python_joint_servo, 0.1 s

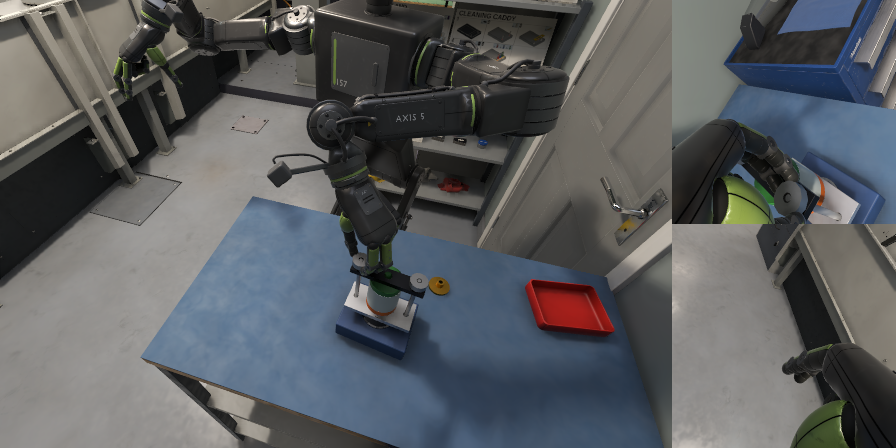R joints 63 68 -29 118 62 -108 53, 438 -376 271, -1 0 -100, 92 -39 -1, 96, tips 15 -12 123, 24 105 124, 6 106 125, -10 40 66, -21 39 60. L joints 109 38 -107 92 74 -106 121, 534 283 200, 0 0 -100, -29 -96 0, 22, tips 13 -28 124, 24 -65 125, 6 -65 125, -10 -42 58, -22 -41 53. Torso joints 458. Base. Camera 829 422 639, -57 -37 -74, -57 82 2
right.servo_j([1.100, 1.187, -0.507, 2.064, 1.088, -1.888, 0.932])
right.gripper.move(0.096)
right.move_thumb(0.015, -0.012, 0.123)
right.move_index(0.024, 0.105, 0.124)
right.move_middle(0.006, 0.106, 0.125)
right.move_ring(-0.010, 0.040, 0.066)
right.move_little(-0.021, 0.039, 0.060)
left.servo_j([1.907, 0.672, -1.864, 1.607, 1.284, -1.844, 2.113])
left.gripper.move(0.022)
left.move_thumb(0.013, -0.028, 0.124)
left.move_index(0.024, -0.065, 0.125)
left.move_middle(0.006, -0.065, 0.125)
left.move_ring(-0.010, -0.042, 0.058)
left.move_little(-0.022, -0.041, 0.053)
torso.move(0.458)
base.move(0.000, 0.000, 0.000)

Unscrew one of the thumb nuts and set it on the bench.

right.servo_j([1.104, 1.185, -0.506, 2.062, 1.089, -1.891, 0.931])
right.move_index(0.023, 0.106, 0.124)
right.move_little(-0.021, 0.038, 0.060)
left.servo_j([1.980, 0.500, -2.060, 1.345, 1.583, -1.903, 2.426])
left.gripper.move(0.007)
left.move_thumb(0.017, -0.046, 0.119)
left.move_index(0.023, -0.057, 0.123)
left.move_middle(0.006, -0.058, 0.122)
left.move_ring(-0.010, -0.043, 0.056)
left.move_little(-0.022, -0.042, 0.051)
torso.move(0.457)
